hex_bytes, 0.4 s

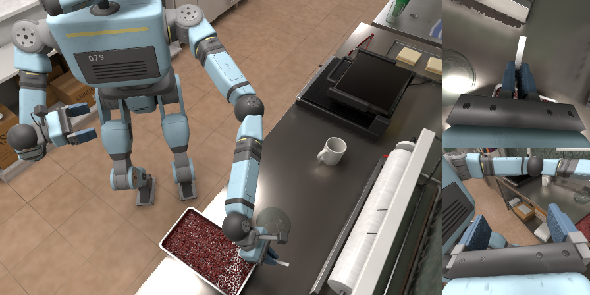R -398 646 584, 90 7 43, 42 5 -90, 94. L 143 903 261, 61 74 -27, -41 0 -91, 9. Camera 1023, 0 80 60, 100 0 0

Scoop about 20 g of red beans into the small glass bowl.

8008007FE7FF8008000007BA80D8267FB7F57FCFFF
